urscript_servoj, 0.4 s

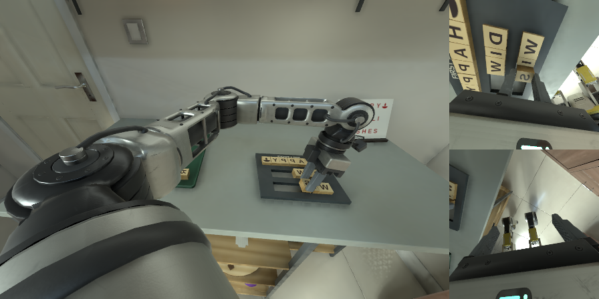R joints 103 36 -80 108 -74 104 -105, 387 -116 184, 0 0 -100, 0 -100 0, 110. L joints 86 32 -84 86 -87 100 11, 465 148 49, -17 3 -99, -68 -73 9, 33. Torso joints 344. Base. Head 52 37. Camera 93 68 390, 49 63 -61, 79 -62 0
servoj([1.8040, 0.6221, -1.3898, 1.8782, -1.2866, 1.8093, -1.8307]) # right
rq_move(0) # right
servoj([1.4968, 0.5501, -1.4706, 1.4926, -1.5217, 1.7512, 0.1939]) # left
rq_move(178) # left
set_torso([0.344])
set_base([0.000, 0.000, 0.0000])
set_head([0.9066, 0.6506])

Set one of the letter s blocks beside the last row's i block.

servoj([1.4753, 0.5408, -1.4820, 1.4765, -1.5417, 1.7273, 0.1852]) # left
rq_move(209) # left
set_base([0.000, 0.000, -0.0004])
